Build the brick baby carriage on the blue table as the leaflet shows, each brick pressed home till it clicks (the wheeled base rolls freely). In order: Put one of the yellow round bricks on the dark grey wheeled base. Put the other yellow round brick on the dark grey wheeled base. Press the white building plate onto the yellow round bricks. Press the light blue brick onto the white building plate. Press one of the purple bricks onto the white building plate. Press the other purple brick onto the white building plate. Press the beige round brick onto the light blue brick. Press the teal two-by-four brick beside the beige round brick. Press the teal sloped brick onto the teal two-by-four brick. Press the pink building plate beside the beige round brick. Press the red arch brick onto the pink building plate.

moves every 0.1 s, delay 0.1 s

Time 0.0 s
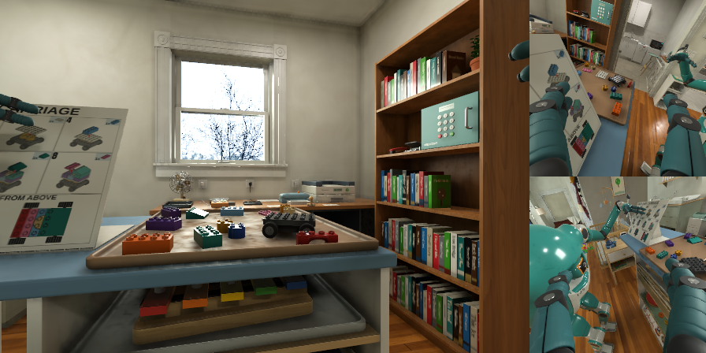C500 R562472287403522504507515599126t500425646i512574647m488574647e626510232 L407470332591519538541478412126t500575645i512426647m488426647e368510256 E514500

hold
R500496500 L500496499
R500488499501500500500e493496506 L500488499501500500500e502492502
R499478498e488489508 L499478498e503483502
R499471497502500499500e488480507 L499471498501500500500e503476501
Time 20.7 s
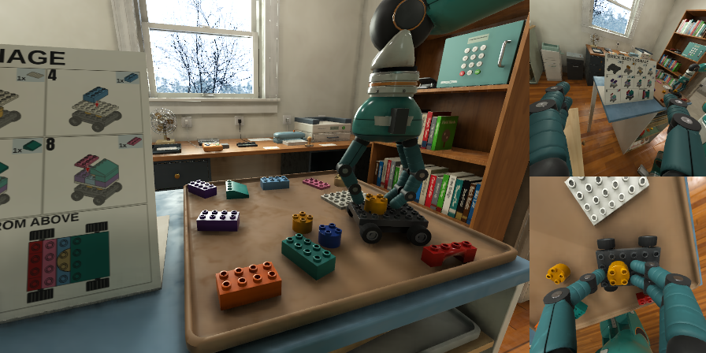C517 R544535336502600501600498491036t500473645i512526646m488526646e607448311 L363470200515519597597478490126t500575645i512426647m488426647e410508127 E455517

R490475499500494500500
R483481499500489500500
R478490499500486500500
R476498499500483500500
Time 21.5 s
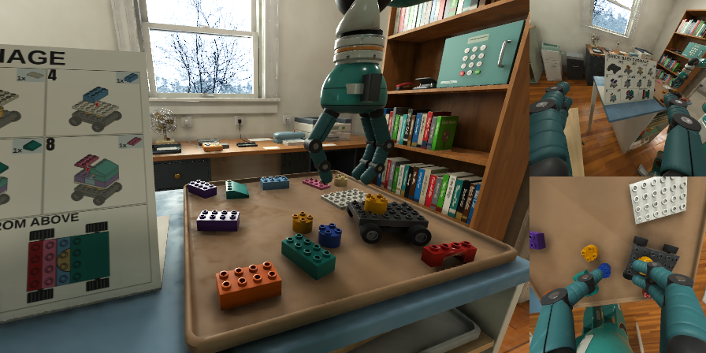C517 R529526335501600501597499525041t500470645i512528646m488528646e600452319 L363470200515519597597478490126t500575645i512426647m488426647e410508127 E455517

R479513499500482500500
R480515498499482500500
R481513499500483501500
R483512499500485501500
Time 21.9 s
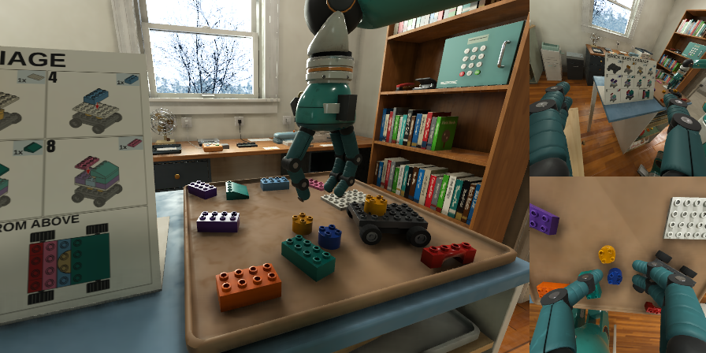C517 R520532335500600500586500550041t500470645i512528646m488528646e592456325 L363471200515519597597478490126t500575645i512426647m488426647e410508127 E455517

R489507499500491500500
hold
R500500500
hold
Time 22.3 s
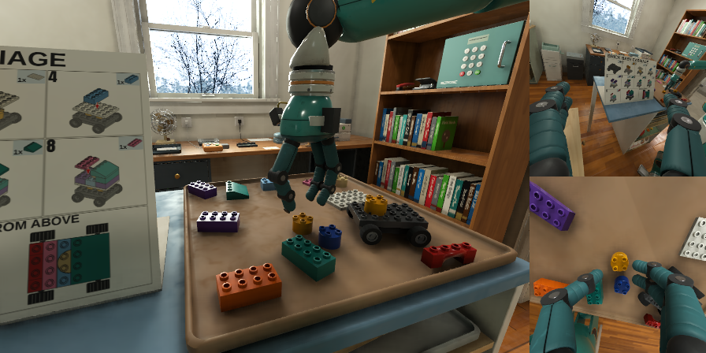C517 R515535334500600500579500562041t500470645i512528646m488528646e588459327 L363471200515519597597478490126t500575645i512426647m488426647e410508127 E455517

hold
hold
R500510502500499500500
R500518503
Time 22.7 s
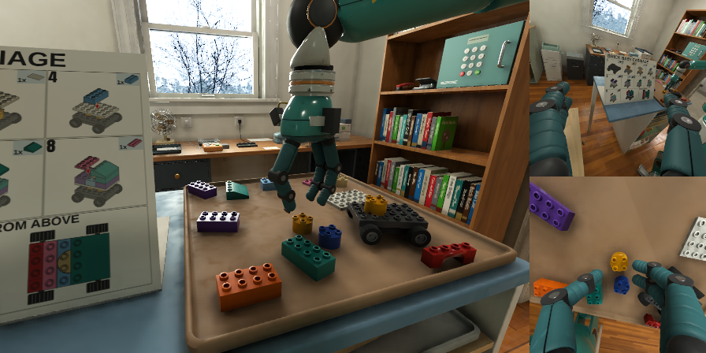C517 R515535334500600500579500562041t500470645i512528646m488528646e588459327 L363471200515519597597478490126t500575645i512426647m488426647e410508127 E455517

R500520503
R500517502
R500510500
hold
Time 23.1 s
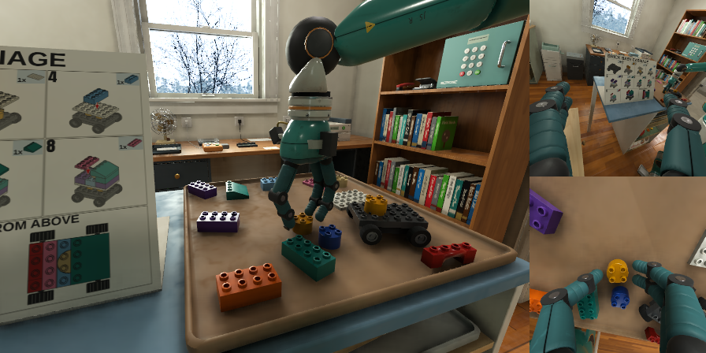C517 R516544335500600500578500563041t500470645i512528646m488528646e586462328 L363471200515519597597478490126t500575645i512426647m488426647e410508127 E455517

R500500500
Rt500503500i500496500m500496500
hold
Rt500504500i500496500m500496500
Rt500503500i500496500m500496500
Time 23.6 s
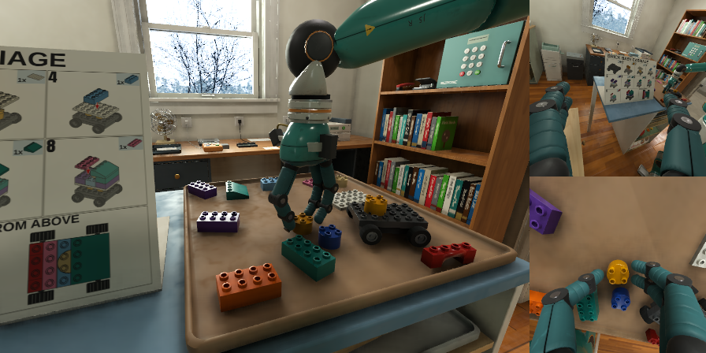C517 R515544335500600500578500563038t500472645i512527646m488527646e586462328 L363471200515519597597478490126t500575645i512426647m488426647e410508127 E455517

Rt500503500i500496500m500496500
Rt500503500i500496500m500496500
Rt500503500i500496500m500496500
Rt500503500i500496500m500496500
